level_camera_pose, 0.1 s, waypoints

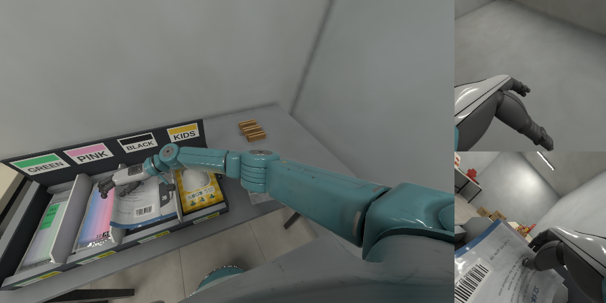R -355 473 234, -55 81 -20, -76 -59 -28, 30, tips 15 44 124, 21 89 125, 4 89 125. L -332 -197 -40, 19 -24 95, 96 24 -13, 96, tips 15 12 123, 21 -106 124, 4 -106 125. Base. Head -20 48. Camera 555, 0 74 67, 100 0 0
R411618309445581480424441472030t500500500i500500500m500500500 L417451240519476595596524487096t500500500i500500500m500500500 B500500500 E500500

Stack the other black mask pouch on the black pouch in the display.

R411616309445581481424442471027t500502499 L417451240518476595596524488096
